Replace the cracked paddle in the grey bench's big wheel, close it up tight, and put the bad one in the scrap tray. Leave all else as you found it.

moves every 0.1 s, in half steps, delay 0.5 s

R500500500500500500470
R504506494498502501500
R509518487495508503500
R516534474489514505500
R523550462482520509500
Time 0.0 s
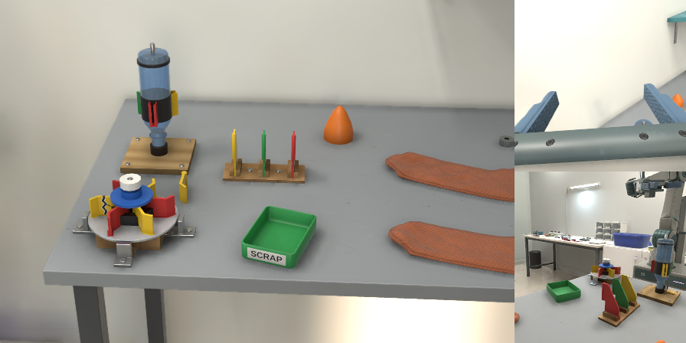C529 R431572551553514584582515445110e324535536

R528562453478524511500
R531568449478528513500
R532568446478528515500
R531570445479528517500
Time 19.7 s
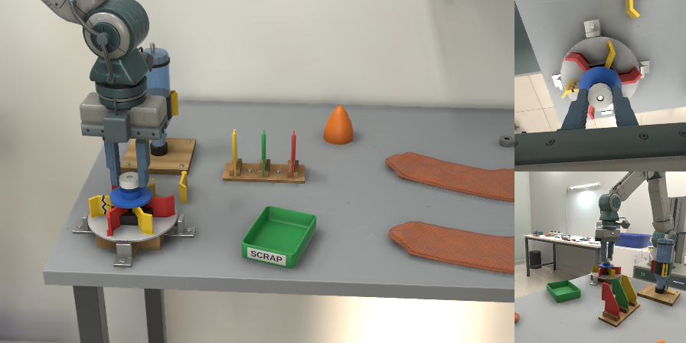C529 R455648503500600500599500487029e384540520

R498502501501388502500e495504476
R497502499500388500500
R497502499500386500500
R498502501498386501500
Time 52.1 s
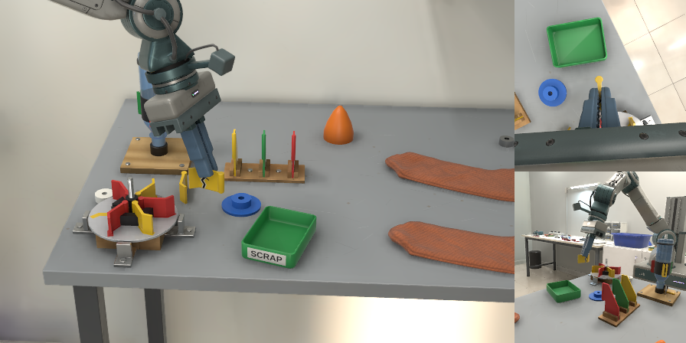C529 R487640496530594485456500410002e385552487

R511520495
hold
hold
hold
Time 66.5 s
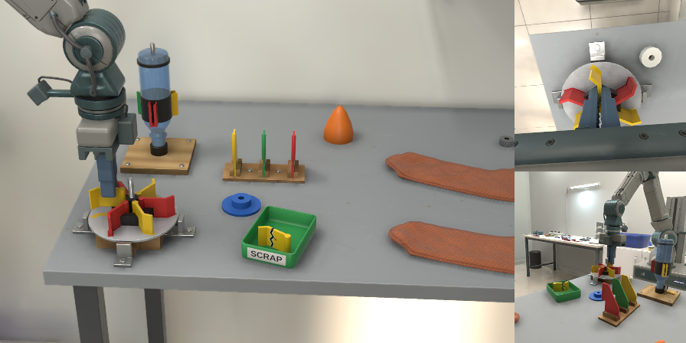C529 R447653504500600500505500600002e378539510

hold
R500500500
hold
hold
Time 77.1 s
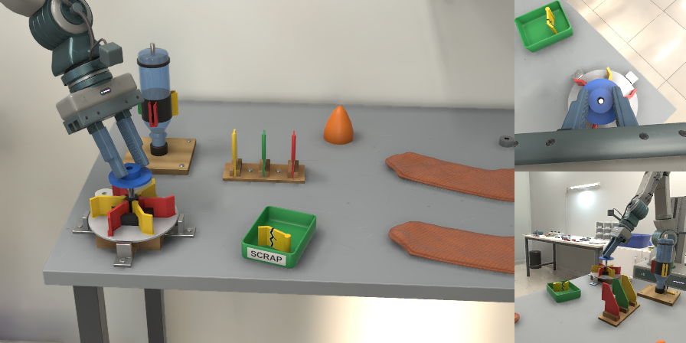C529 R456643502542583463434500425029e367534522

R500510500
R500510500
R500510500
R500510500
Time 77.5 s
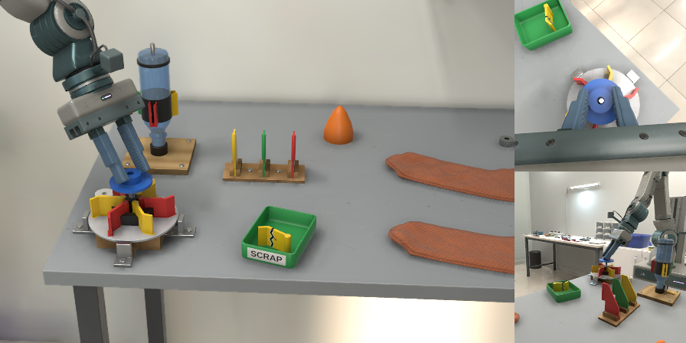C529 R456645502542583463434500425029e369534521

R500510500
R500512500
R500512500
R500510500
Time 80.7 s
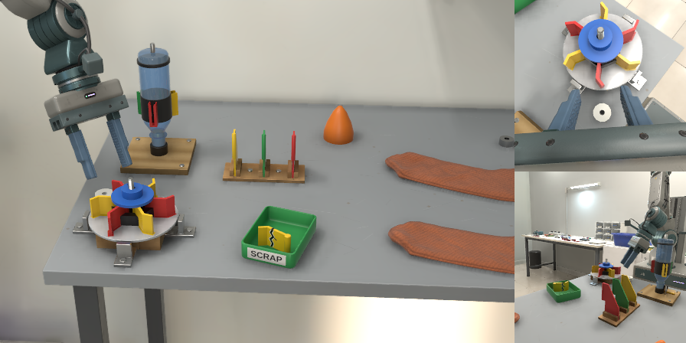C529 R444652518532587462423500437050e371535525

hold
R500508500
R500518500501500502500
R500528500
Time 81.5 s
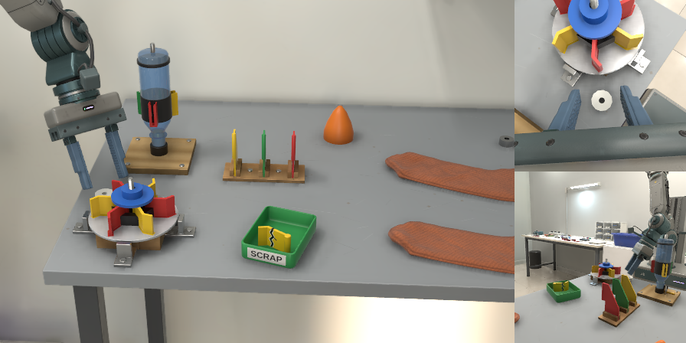C529 R441659522528588462419500441050e377537523

R500504500
R500500500
hold
R500500500502500499460
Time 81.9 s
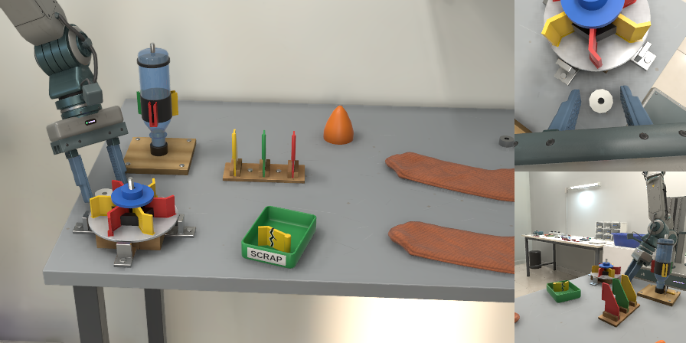C529 R441666522527588462419500441050e384539521

R500500500502500499460
R499500498500500500460
R500500500500500500490
R500500500500500500490
R500498500500500500490
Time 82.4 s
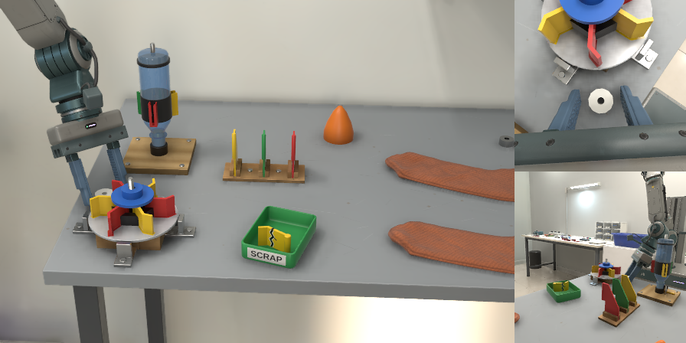C529 R441667522527588462419499441050e385540520

hold
R500500500
hold
hold
hold
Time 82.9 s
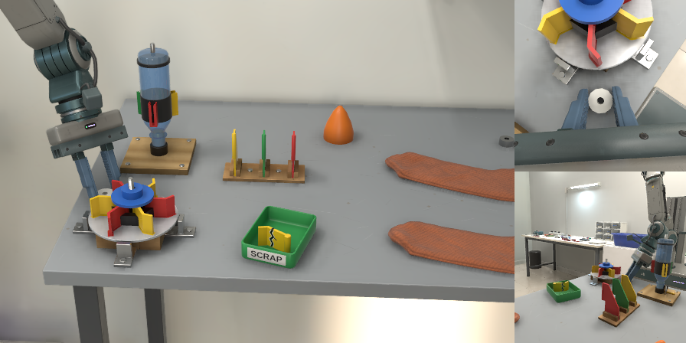C529 R441667522528589463419500441029e385540520

R500486500
R500470500500498500500
R500450500500494500500
R503438496498488501500
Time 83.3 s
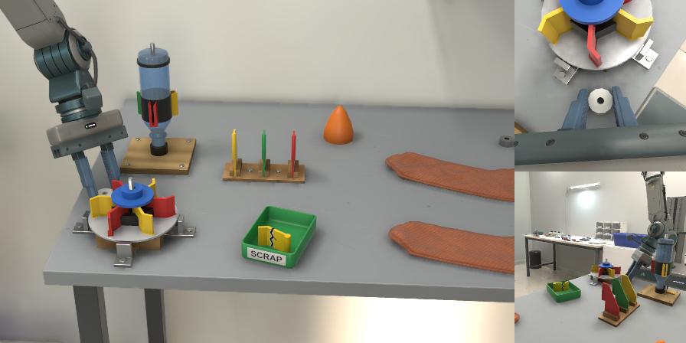C529 R441667522528588462419500441029e385540520

R509426487498484501500
R518422473500482500500
R534440452500482500500
R546464435500480500500
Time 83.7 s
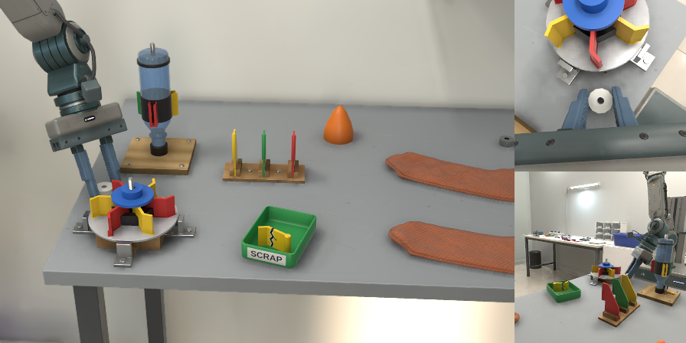C529 R441663522528588463420500440029e382538521

R550482429500482500500
R542484437500484500500
R531486454500488500500
R520490468500492500500
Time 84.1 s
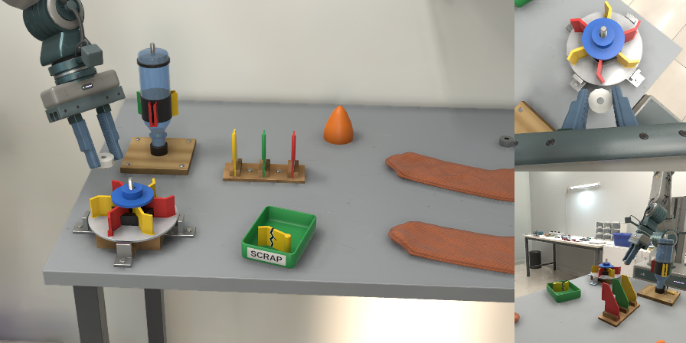C529 R444647518532588466427500431029e365533528

R510496484
hold
hold
hold
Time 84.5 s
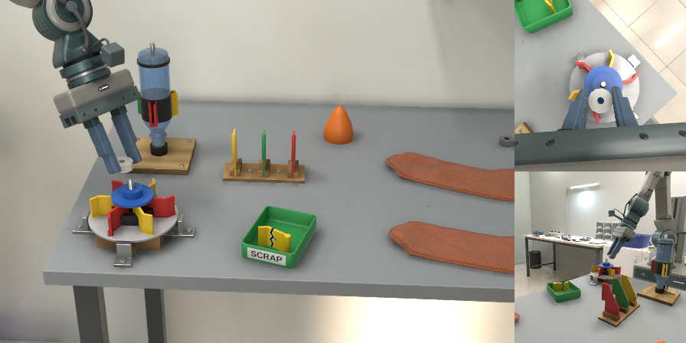C529 R454643505536589471436500423029e366533524

hold
hold
R503502501
R503506501e505502488
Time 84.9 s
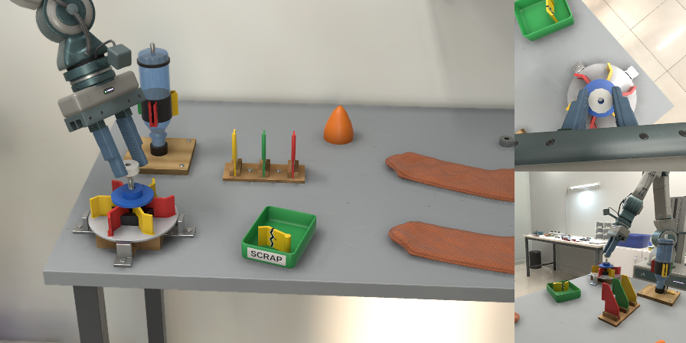C529 R456642502537589471438500421029e367534521

R502510499
R499510498
R501510502
R501512502
R500512500
R500496500500500500500
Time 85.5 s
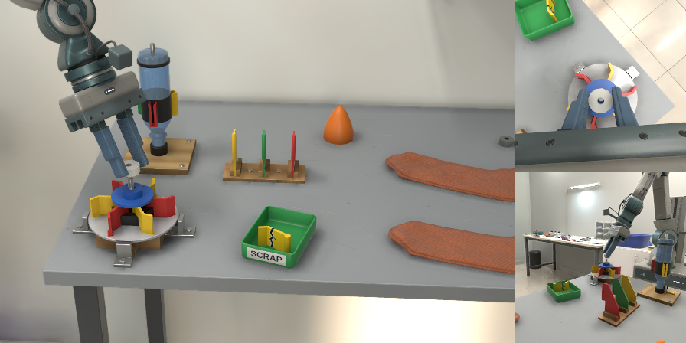C529 R456643502537588471438500421029e367534521

hold
hold
hold
hold
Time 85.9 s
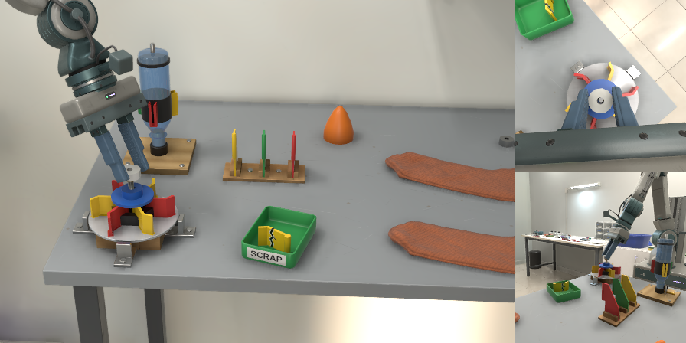C529 R456645502537588471438500421029e369535519

hold
hold
hold
R499502498
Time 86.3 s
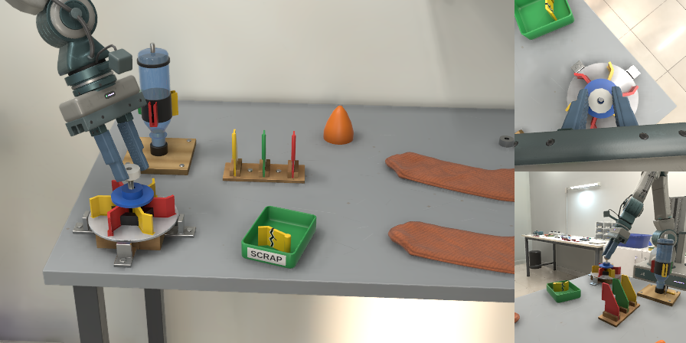C529 R456644502537588471438500422029e368534520

R499506498
R500510500500498500500
R501510502
R500510500
R500510500
R500508500
R500500500500500500500
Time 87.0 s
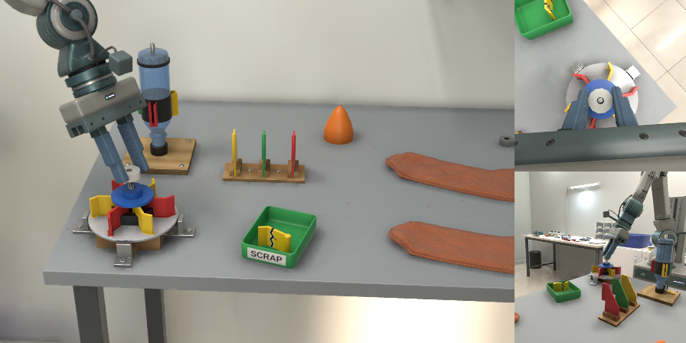C529 R456644502537588471438500422029e368535519

hold
R500500500498500501500
hold
hold
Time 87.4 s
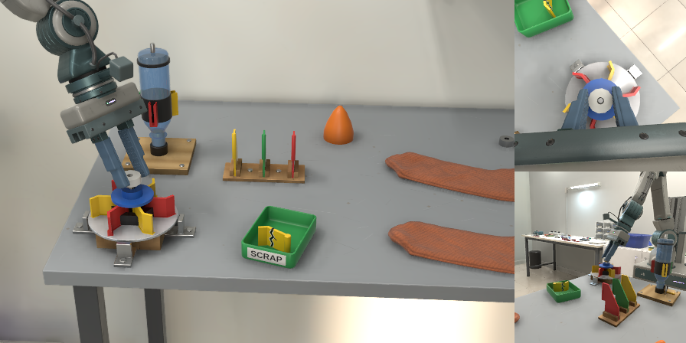C529 R456647502537588472439501421029e370535518

hold
R500500500498500501512
hold
hold
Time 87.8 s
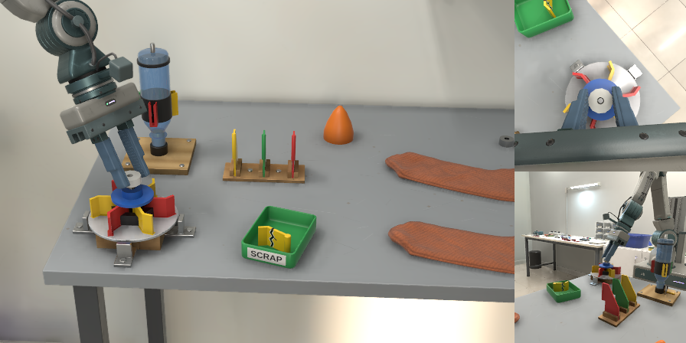C529 R456647502537588472439501421029e370535518

R499500498506502508500
R497502499513502518500
R496506500519502524500
R496504504520500526500
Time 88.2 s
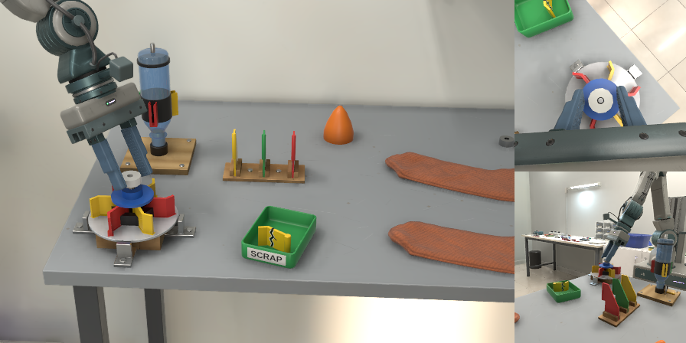C529 R456647502537588471439500421041e370535519

R496502504520500528500
R497502504522500527500
R496502502521500525500
R495502503521500525500
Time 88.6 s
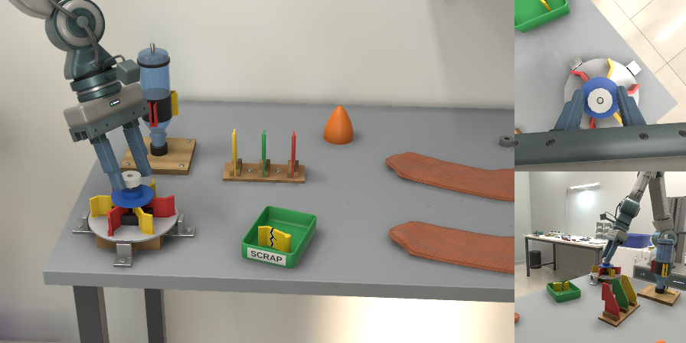C529 R456647502529593476438499422041e371536516

R497502504516500519500
hold
hold
R498498501500500500460
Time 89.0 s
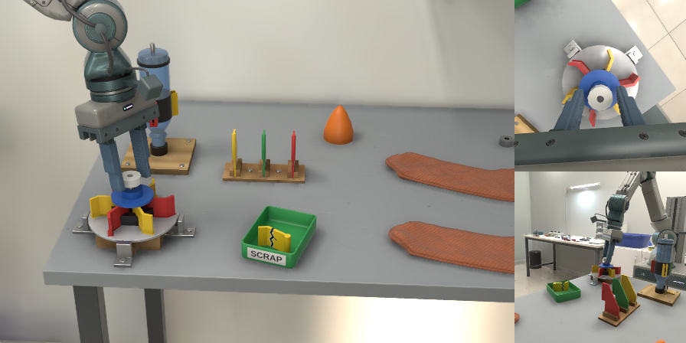C529 R455647503510599491438499421041e375540505

hold
hold
R500500500
hold
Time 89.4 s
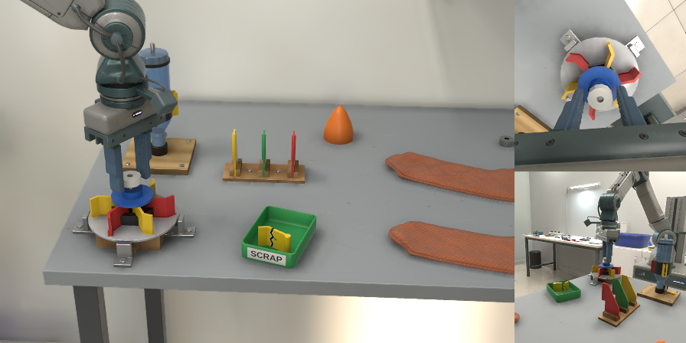C529 R455648503500600500438500421041e379544498

hold
R500500500499546498500
R500500500499594498500
R500502500499612498500
R500502500499612498500
R500502500499612498500
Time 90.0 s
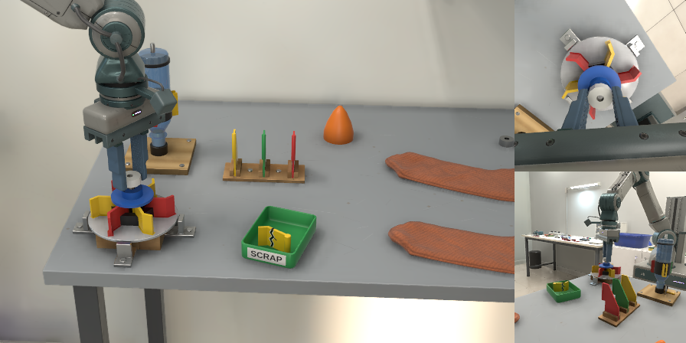C529 R455648503500600500438500421029e379544498

R500502500499614498500
R500502500497614499500
R500502500497612499500
R500502500499612498500
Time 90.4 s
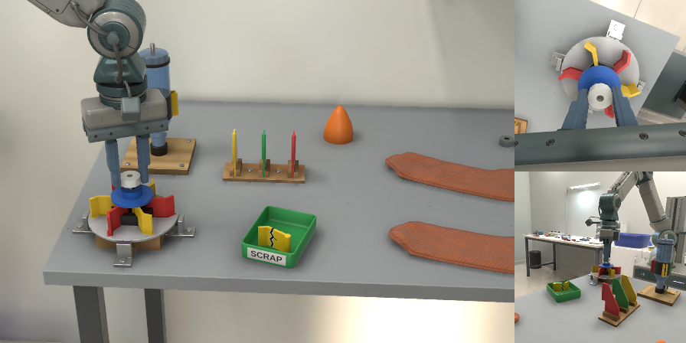C529 R455648503500600500407500464029e380542503

R500502500499614498500
R500502500499614498500
R500502500497608499500
R498502501497582499500
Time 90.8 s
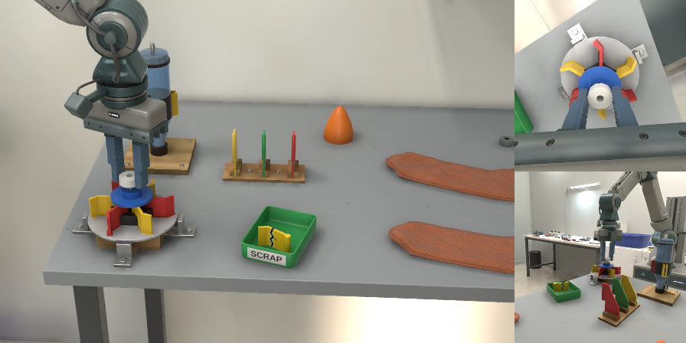C529 R455648503500600500411500545029e381541509

R498502501499554498500
R499504498500540500500
R500504500500536500500e501502497
R498504501498536501500
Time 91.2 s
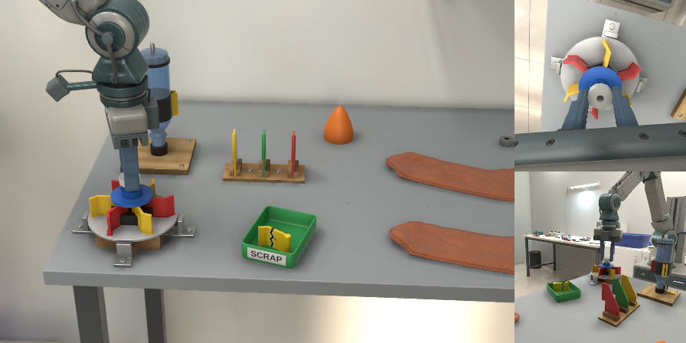C529 R455648503500600500483500599029e383540514

R498502501498538501500
R498504501498538501500
R498504501500536500500
R498504501500536500500
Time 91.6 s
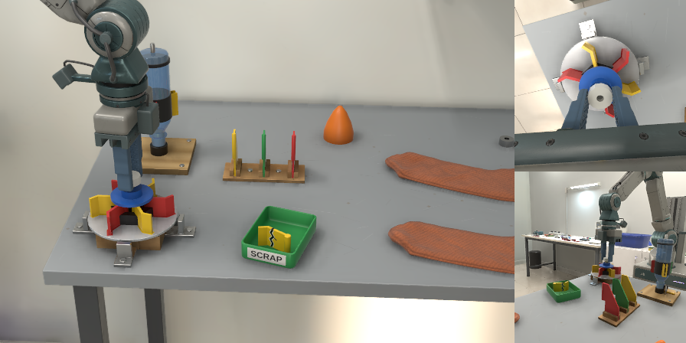C529 R455648503500600500524500597029e383540516

R498504501498536501500
R498504501498536501500
R498504501498538501500
R498504501498538501500
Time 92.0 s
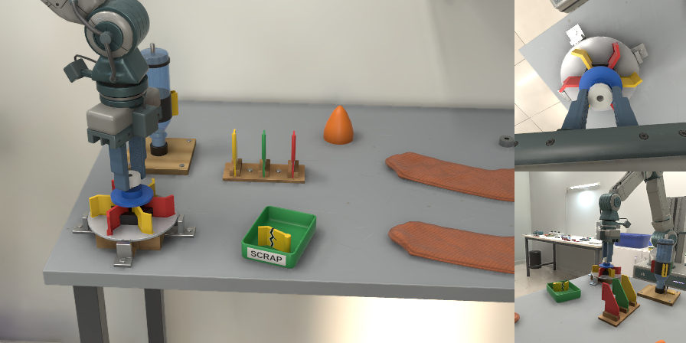C529 R455648503500600500550500587029e383540517

R498504501498536501500
R498504501500536500500
R498504501500536500500
R498504501498536501500
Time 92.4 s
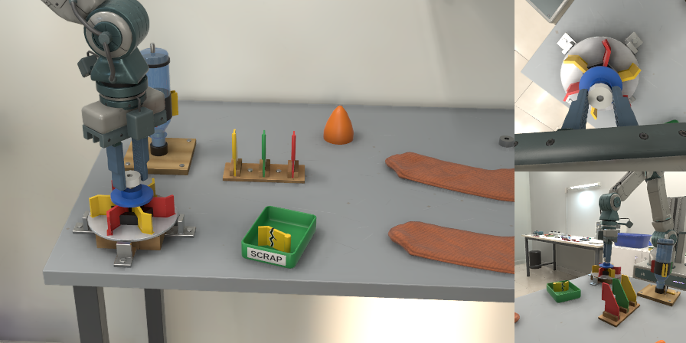C529 R455648503500600500569500572029e383540518

R498504501498542501500
R498504501500568500500
R498504501500596500500
R499504503500610500500
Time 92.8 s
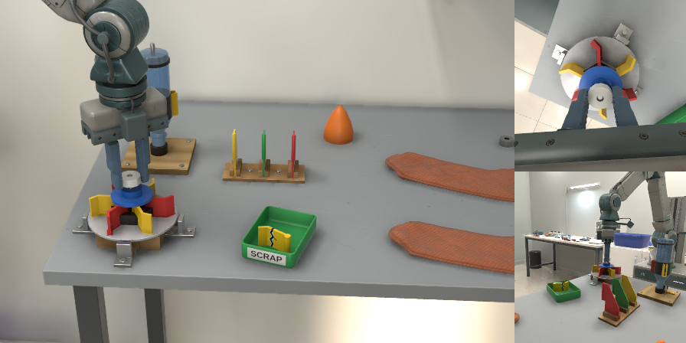C529 R455648503501600500588500547029e384539519

R499504503498612501500
R501504502500612500500
R501504502500612500500
R501504502500614500500
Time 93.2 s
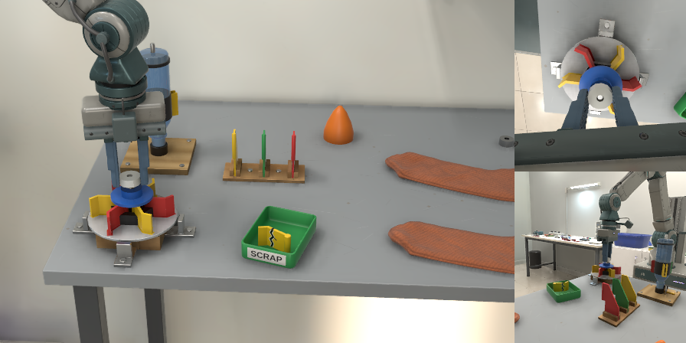C529 R455648503501600500600499507029e384539521

R501504502500606500512
R501504502500566500500
R501504502498524501500
hold
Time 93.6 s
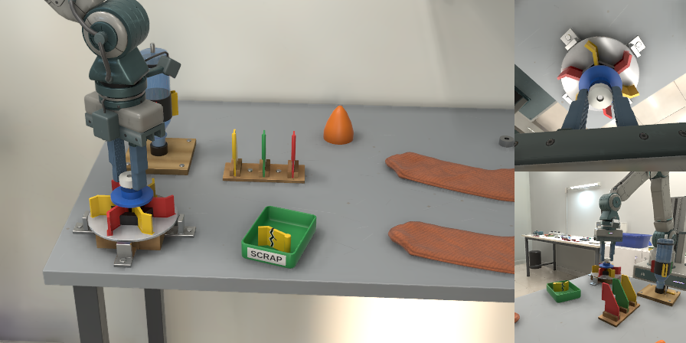C529 R455648503501600500573499431029e385539525

R500500500500500500500
hold
hold
R500500500500454500500
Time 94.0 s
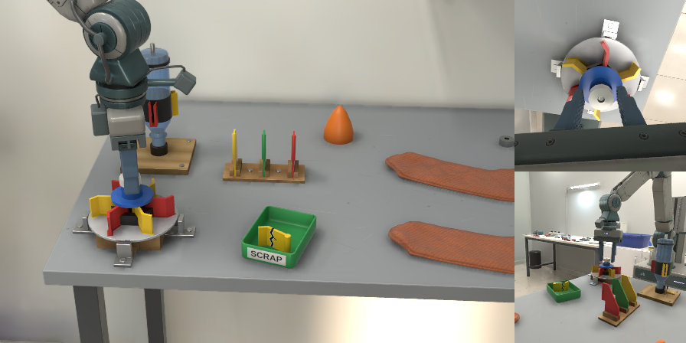C529 R455648503500600500520500402041e386540528

R500500500501406502500e494498479
R499498498501388502500
R499498498500388500500
R498500501500386500500
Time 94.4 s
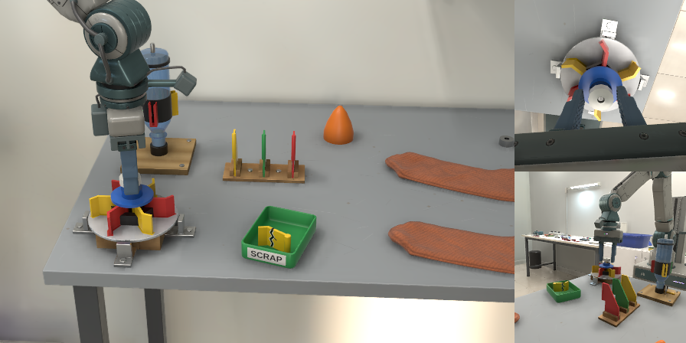C529 R455648503500600499520499402041e387540528

R500500500501386502500
R502500499501388502500
R500500500500388500500
R498498501500386500500
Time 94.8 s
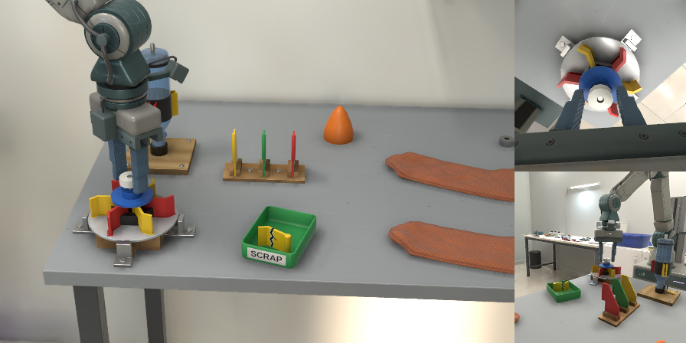C529 R455648503500600500574500433041e386540525

R500498500501386502500
R502500499501386502500
R500500500500388500500
R498500501500388500500e493500477
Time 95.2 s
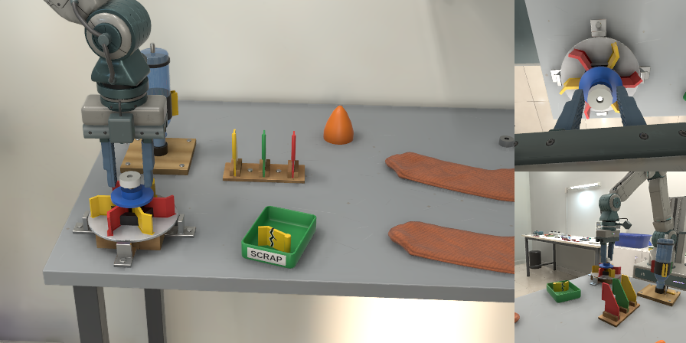C529 R455648503500600500600500510041e385540522

R500500500501386502500
R501500497501386502500
R500500500500386500500
R498498501500388500500
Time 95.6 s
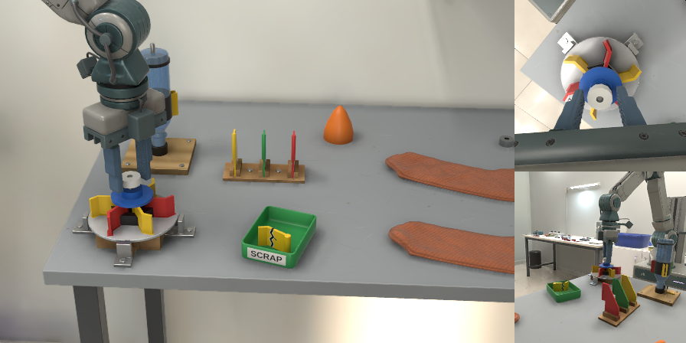C529 R455648503500600500559500581041e384540518

R500498500500388500500
R502500499500386500500
R500500500498386501500
R500500500498388501500
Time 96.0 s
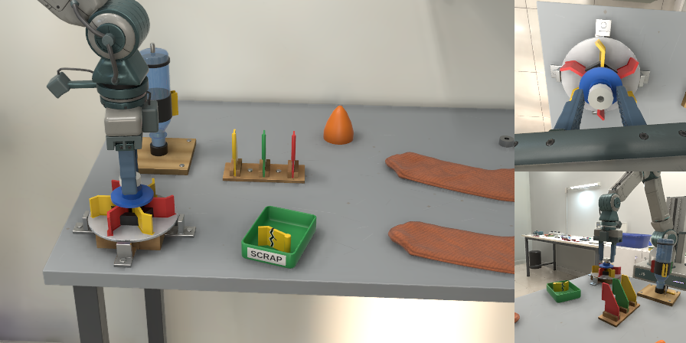C529 R455648503500600500480500598041e383540514

R500500500501388502500e494508470
R500500500501386502500
R499498498500386500500
R500498500500386500500
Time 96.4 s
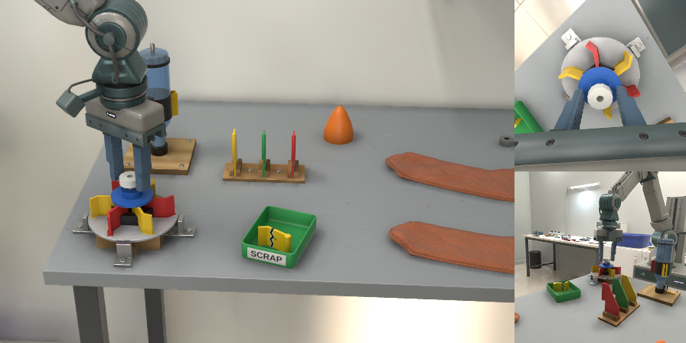C529 R455648503500600500414500551041e382540510

R500500500500396500500
R500500500500434500500
hold
R500500500500496500500
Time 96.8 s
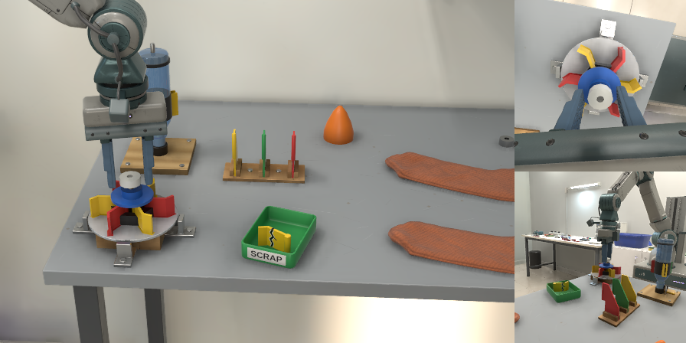C529 R455648503500600500404500470041e380542504

R500500500500500500460
R500500500
R500500500
hold
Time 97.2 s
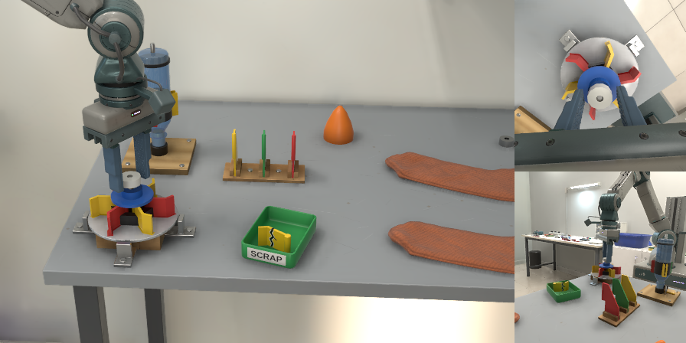C529 R455648503500600500437500422041e379543499

hold
hold
R500500500500546500500
R500500500500592500500
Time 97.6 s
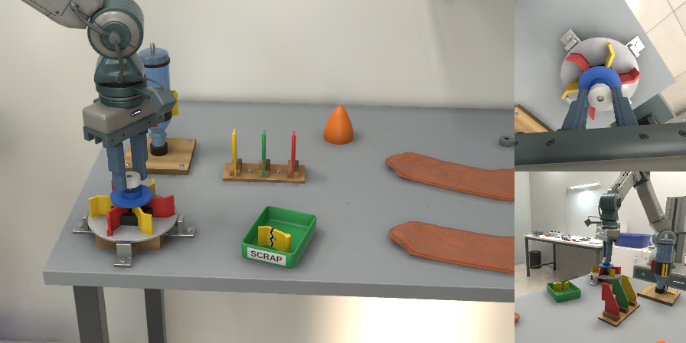C529 R455648503500600500439500421029e379543499

R500500500500612500500
R500500500500614500500
R500500500500614500500
R501500502499612498500
R500500500499612498500
R500500500499614498500e504496516
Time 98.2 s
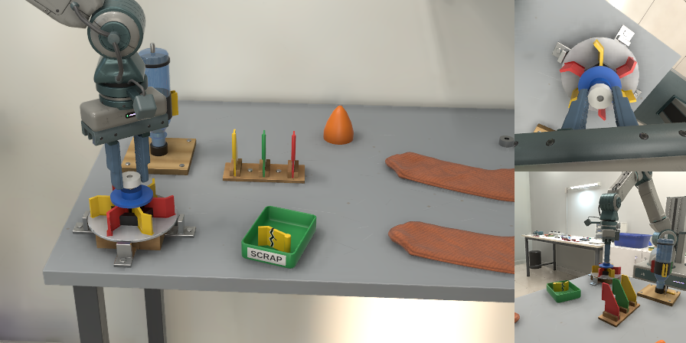C529 R455648503500600499416500445029e380542502

R500502500499614498500
R500502500499612498500
R500502500499612498500
R500502500499614498500
